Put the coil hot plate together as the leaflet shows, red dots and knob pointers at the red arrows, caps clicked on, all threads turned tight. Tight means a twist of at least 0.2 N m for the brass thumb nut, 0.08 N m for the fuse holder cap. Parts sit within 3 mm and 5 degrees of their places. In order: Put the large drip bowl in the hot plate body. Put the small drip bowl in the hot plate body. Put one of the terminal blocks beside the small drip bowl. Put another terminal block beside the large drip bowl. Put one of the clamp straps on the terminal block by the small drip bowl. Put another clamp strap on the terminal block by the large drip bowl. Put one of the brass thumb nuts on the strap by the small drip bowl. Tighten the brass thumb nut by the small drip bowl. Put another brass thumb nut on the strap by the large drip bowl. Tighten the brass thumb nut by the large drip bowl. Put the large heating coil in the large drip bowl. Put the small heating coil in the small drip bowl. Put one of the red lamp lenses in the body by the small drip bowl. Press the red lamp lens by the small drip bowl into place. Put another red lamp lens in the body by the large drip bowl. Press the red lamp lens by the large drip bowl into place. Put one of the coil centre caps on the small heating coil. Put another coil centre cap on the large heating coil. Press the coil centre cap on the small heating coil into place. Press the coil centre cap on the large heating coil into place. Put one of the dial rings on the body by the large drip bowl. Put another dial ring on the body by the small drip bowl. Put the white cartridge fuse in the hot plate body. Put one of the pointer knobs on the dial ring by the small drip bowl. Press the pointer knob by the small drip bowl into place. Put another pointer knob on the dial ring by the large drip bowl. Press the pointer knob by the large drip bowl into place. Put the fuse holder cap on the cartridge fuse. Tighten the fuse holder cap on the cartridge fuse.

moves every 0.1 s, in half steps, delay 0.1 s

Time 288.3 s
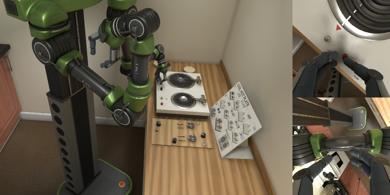C538 R466613449460588524575547453040t500471645i512528646m488528646e494657434 L545774652499600504563504422012t500513642i512484647m488484647e490712591

Lt500507506
Lt500508506
Lt500509506
L490538504t500510506
L492526504t500511506
L492512506t500511507
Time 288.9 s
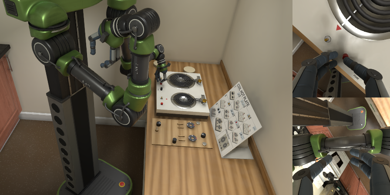C538 R466613449460588524575547453040t500471645i512528646m488528646e494657434 L544773652499600504563503422013t500514644i512484647m488484647e490712592

L494500506t500511506
L494490506t500511505
L496486502t500509503
L498484500
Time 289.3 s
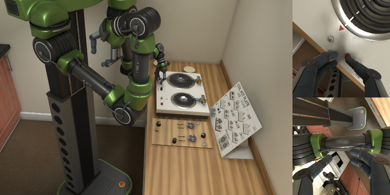C538 R467613450460588524575547453040t500471645i512528646m488528646e494657434 L544772653498600504563504422018t500519648i512484647m488484647e489712592

L500480496t500503500
L498476498t500495497
L496478498t500493496
L496484500t500494497
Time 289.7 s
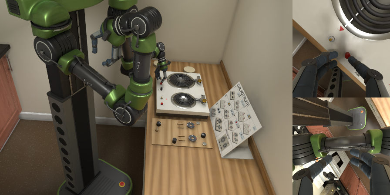C538 R468613450460588524575547453040t500471645i512528646m488528646e494657434 L544770653497600504563506422023t500524649i512484647m488484647e489712591

L498490500
Lt500498499
hold
hold
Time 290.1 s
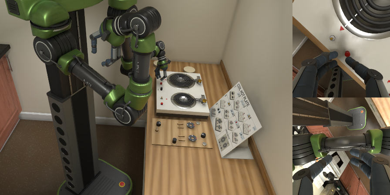C538 R467613450460588524575547453040t500471645i512528646m488528646e494657434 L544768653497600505563506422017t500518646i512484647m488484647e489712591

hold
hold
Lt500503501i500497501m500497501
Lt500517505i500483504m500483504
Lt500536505i500463504m500463504
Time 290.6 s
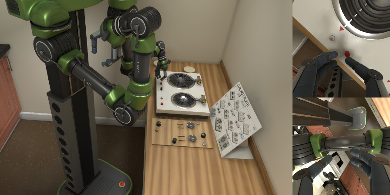C538 R467613450460588524575547453040t500471645i512528646m488528646e494657434 L544767653497600505563506422020t500519646i512482647m488482648e489712591

Lt500547500i500455500m500451499
Lt500541495i500459496m500459495
hold
hold
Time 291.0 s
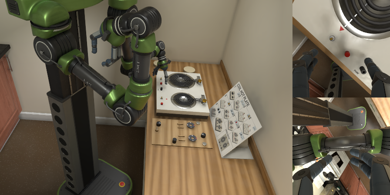C538 R467613450460588524575547453040t500471645i512528646m488528646e494657434 L544768653497600505563506422125t500572647i512430648m488430648e489712591

Lm500496499
hold
L502498490500502500500t500492500i500507499m500509500
L510498470500504500500t500488500i500511499m500512500
L525498440500508500500t500489500i500510500m500511500
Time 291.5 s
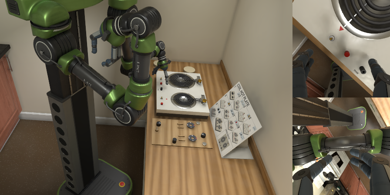C538 R467613450460588524575547453040t500471645i512528646m488528646e494657434 L545767652497600505562506422116t500567646i512434647m488435647e489712590

L541498406500510500500t500489499i500511499m500510499
L555498376500512498500t500489500i500512500m500511500
L565498353500514498500t500489500i500511500m500511500
L569500341498512498500t500488500i500512500m500512500
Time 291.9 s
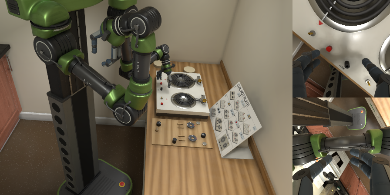C538 R467613450460588524575547453040t500471645i512528646m488528646e494657434 L551767638497600505558506419093t500555646i512446647m488446647e488713585

L571500337498512498500t500489496i500512495m500512496
L571500337t500489491i500512491m500512491
L573498337498506498500t500487485i500513485m500513485
L573498337t500488488i500511489m500511488
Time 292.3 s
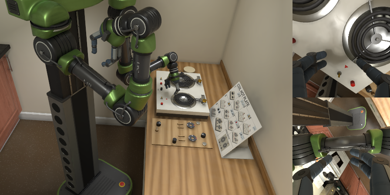C538 R467613450460588524575547453040t500471645i512528646m488528646e494657434 L563768613497600505553506415062t500541640i512462640m488462640e484715577

L575498335t500489492i500510493m500510493
L575498335498498498500t500498500i500501500m500501500
L575498335496496498500t500496498i500503499m500503499
L575498335496494498500t500496499i500504499m500504499
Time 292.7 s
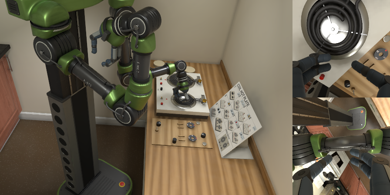C538 R467613450460588524575547453040t500471645i512528646m488528646e494657434 L577767584497600505553506415042t500530631i512471632m488472632e485715574

L575498335496492498500t500497498i500503498m500503498
L575498335498490498500t500496499i500503499m500503499
L575498335498490498500t500499500i500501500m500501500
L575502335498490498500t500498500i500502500m500502500
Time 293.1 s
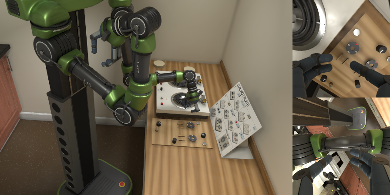C538 R467613450460588524575547453040t500471645i512528646m488528646e494657434 L587768561497600504556505417034t500525629i512475630m488475630e491714572

L577508335498490498500t500500501i500500501m500500501
L573522339498490498500t500497500i500502500m500502500
L571538347498492498500t500499500i500501500m500501500
L561558367498494498500t500497499i500503499m500503499
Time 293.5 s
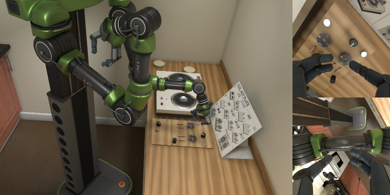C538 R467613450460588524575547453040t500471645i512528646m488528646e494657434 L601771532497600504561505421030t500524629i512477630m488477631e507710565

L547572398t500501500i500501500m500501500
L529576432
L516568462498498498500
L508550484i500499500m500499500
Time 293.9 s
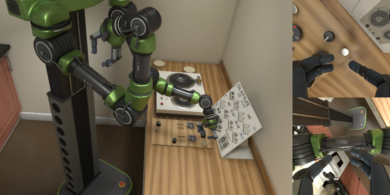C538 R467613450460588524575547453040t500471645i512528646m488528646e494657434 L607781519497600503562504422030t500524629i512478630m488478630e516706559

L502528496
hold
hold
hold
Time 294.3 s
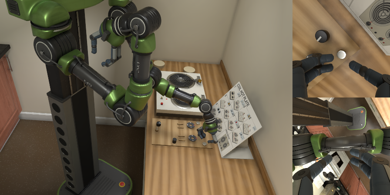C538 R467613450460588524575547453040t500471645i512528646m488528646e494657434 L608786518498600503562503422031t500524629i512477630m488477630e519704557

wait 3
L498498502
hold
hold
L498514502
L500528502
L500540502
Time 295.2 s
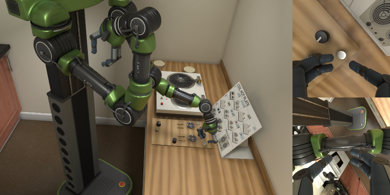C538 R467613450460588524575547453040t500471645i512528646m488528646e494657434 L608787518498600503563503422031t500524629i512477630m488477630e520703557

L500540502500498500500
L498536502
L496528502
L498516500
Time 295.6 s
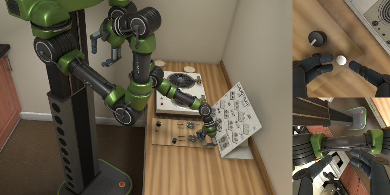C538 R467613450460588524575547453040t500471645i512528646m488528646e494657434 L608793518497600503563504422031t500524629i512477630m488477630e523702556

L496510500
hold
hold
Lt500500501
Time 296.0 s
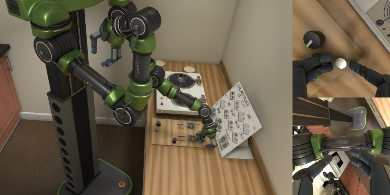C538 R467613450460588524575547453040t500471645i512528646m488528646e494657434 L608795518498600503563503423030t500524629i512477630m488477630e524701556

hold
hold
L494500500500502500500
L494502500t500501501
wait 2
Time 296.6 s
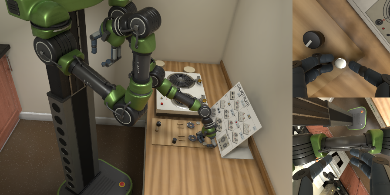C538 R467613450460588524575547453040t500471645i512528646m488528646e494657434 L608795518498600502563503422030t500523629i512477630m488477630e524701556

hold
Lt500496501i500505500m500505500
L496500500
L496496502500500500500t500495500m500505500
L496490504t500495500i500505500m500505500
L494466508t500495500i500505500m500505500
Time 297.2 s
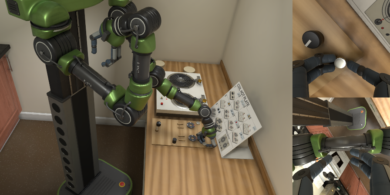C538 R467613450460588524575547453040t500471645i512528646m488528646e494657434 L608795518498600502563503422022t500519629i512481630m488481630e524701556

L492442520500498500500t500501500i500505500m500500501
L482424552500494498500t500502500i500505500m500498500
L473420590500488498500t500502500i500505500
L463430626498482498500i500505500
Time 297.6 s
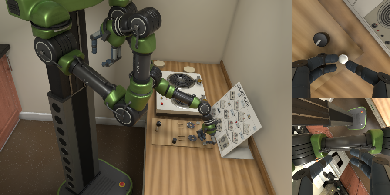C538 R467613450460588524575547453040t500471645i512528646m488528646e494657434 L607789520499600502563503423016t500518629i512487630m488483631e518705558

L455444650498480498500i500505500
L451458662496478498500i500505500
L449466666498476498500i500505500
L451470666498474498500t500498499i500500499m500502499
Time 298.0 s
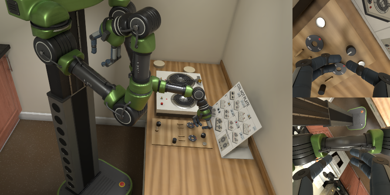C538 R467613450460588524575547453040t500471645i512528646m488528646e494657434 L600778545500600500572500431014t500518629i512493631m488482631e501712569

L451472666498472498500t500497500i500502500m500503500
L451474666498472496500t500495500m500505500
L449474666498470496500m500505500
L449474662498468496500t500495500m500505500
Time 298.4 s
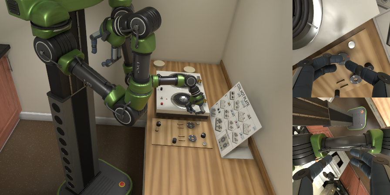C538 R467613450460588524575547453040t500471645i512528646m488528646e494657434 L593774571502600498581497442007t500515629i512495630m488485631e490714574

L453476656500468498500t500495500m500505500
L457484640500470498500t500495500m500505500
L465492618502474498500t500495500m500505500
L473506584502480500500t500496500m500505500
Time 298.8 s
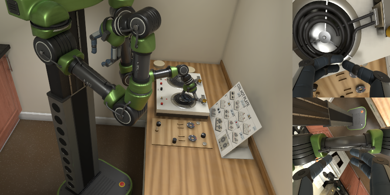C538 R467613450460588524575547453040t500471645i512528646m488528646e494657434 L586771595504600498590495457000t500509629i512496630m488491631e486714575

L482514554502488500500t500499500i500501500m500501500
L490514528t500497498i500503499m500502499
Lt500496497i500503498m500502498
L496502504500498500500i500503498
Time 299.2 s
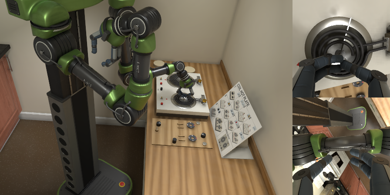C538 R467613450460588524575547453040t500471645i512528646m488528646e494657434 L584773604504600498593495463000t500506629i512497630m488494630e486714576

Lt500499500i500501500m500501500
Li500501500m500500501
hold
L500494492500502500500t500501500i500499500m500498500
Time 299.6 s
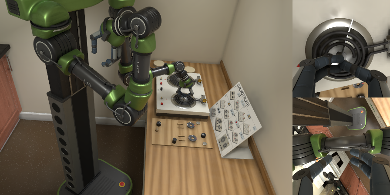C538 R467613450460588524575547453040t500471645i512528646m488528646e494657434 L583773605504600498593495464000t500506629i512497631m488495630e486714576

L506484478500506500500t500508500i500492500m500492500
L514476446500512500500t500516500i500484500m500485500
L523476410502520502500t500516500i500482500m500485500
L533482374502528502500
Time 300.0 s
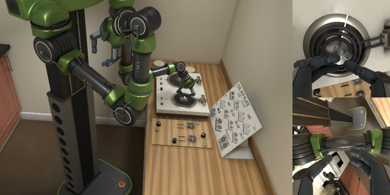C538 R467613450460588524575547453040t500471645i512528646m488528646e494657434 L585770598504600498591496459019t500519629i512483631m488482630e486714575

L541490350502532502500t500505500
L545494336502534504500i500498500
L544498332502532504500
L546498328502530504500
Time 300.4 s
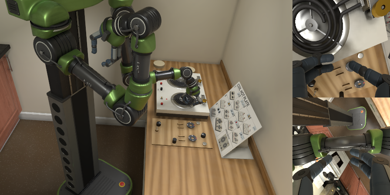C538 R467613450460588524575547453040t500471645i512528646m488528646e494657434 L593769574501600500582499443030t500524629i512477631m488477630e491714573

L544498328502530504500
L544500328502528504500
L544506328502526504500
L542520332500524502500
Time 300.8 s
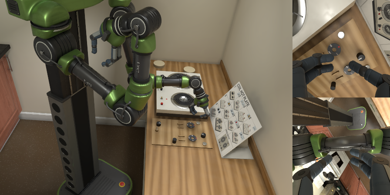C538 R467613450460588524575547453040t500471645i512528646m488528646e494657434 L599769550499600502574502433030t500524629i512477631m488477630e499712570

L541536340500522502500
L535554362500518502500
L527568392500514500500
L517572428500510500500
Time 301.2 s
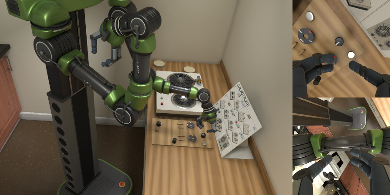C538 R467613450460588524575547453040t500471645i512528646m488528646e494657434 L607777523497600503565504424030t500524629i512477631m488477630e515707560

L508566462
L504548484
hold
hold
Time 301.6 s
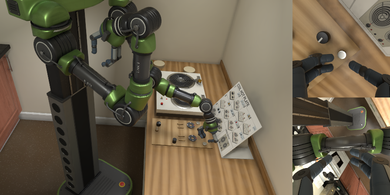C538 R467613450460588524575547453040t500471645i512528646m488528646e494657434 L608786518497600503563504422030t500524629i512477631m488477630e520704557

hold
hold
hold
L498512500
L496526500
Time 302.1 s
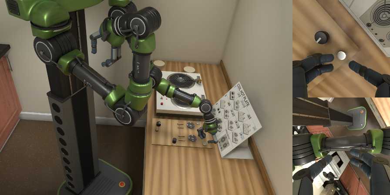C538 R467613450460588524575547453040t500471645i512528646m488528646e494657434 L608787518498600503563504422030t500524629i512477631m488477630e520703557

L496538500
L496540500
L496534500
L498526502
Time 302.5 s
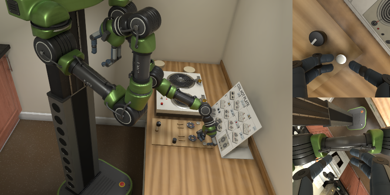C538 R467613450460588524575547453040t500471645i512528646m488528646e494657434 L608793518497600503563504422030t500524629i512477631m488477630e523702556

L498516502
hold
hold
hold
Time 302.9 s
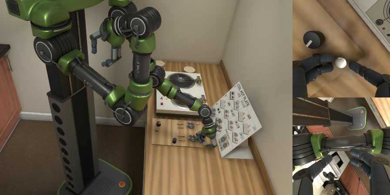C538 R467613450460588524575547453040t500471645i512528646m488528646e494657434 L608795518498600503563504422030t500524629i512477631m488477630e524701556

Lt500501501
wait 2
L498502500
hold
L496502502
L496502502
Lt500502502
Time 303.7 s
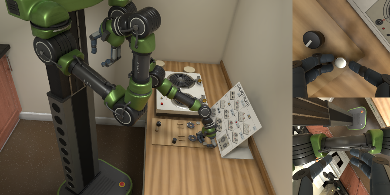C538 R467613450460588524575547453040t500471645i512528646m488528646e494657434 L608795518498600503563503422029t500523629i512477631m488477630e524701556

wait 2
Lt500496501i500505500m500505500
hold
Lt500495500i500505500
Lt500495500i500505500m500505500
Lt500495500i500505500m500505500
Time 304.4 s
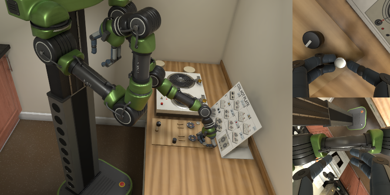C538 R467613450460588524575547453040t500471645i512528646m488528646e494657434 L608795518498600503563503422021t500520629i512482631m488482630e524701556

Lt500500501i500501500m500500501
Lt500499499i500501499m500501499
Lt500497498i500502498m500502498
L496500502
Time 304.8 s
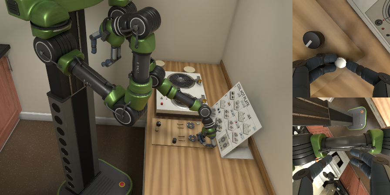C538 R467613450460588524575547453040t500471645i512528646m488528646e494657434 L608795518498600503563503422018t500518629i512483631m488483631e524701556

L496496500500500500500i500503499
L496478504
L494454510
L488432534498496498500t500497499m500503499
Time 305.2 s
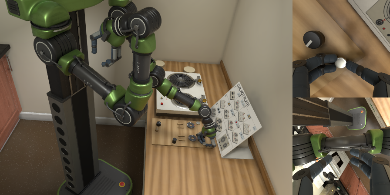C538 R467613450460588524575547453040t500471645i512528646m488528646e494657434 L608795518498600503563504422017t500517629i512484630m488483630e524701556

L479420570498490498500t500497499i500502499
L467424610498486498500m500502500
L465440616498484498500t500497502i500504501m500503502
L473464586
